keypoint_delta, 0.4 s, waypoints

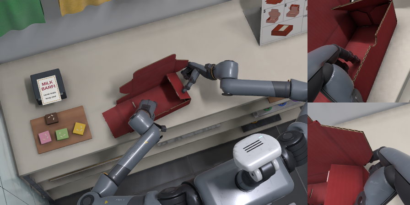R 219 1705 725, -71 55 -45, -27 38 89, 65, tips 17 -9 122, 29 101 124, 6 44 75, -13 40 67. L 99 1762 585, 6 100 -7, -18 -6 -98, 65, tips 18 8 122, 29 -104 124, 6 -44 75, -13 -40 67. Base. Camera 1779, 6 94 34, 100 -6 0

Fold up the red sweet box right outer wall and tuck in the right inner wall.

R489495479490537544512509527t502501501i499489503m500500499r500500500 L499522503498493492493504462t500500500i498523504m500500500r500501500 B500500500
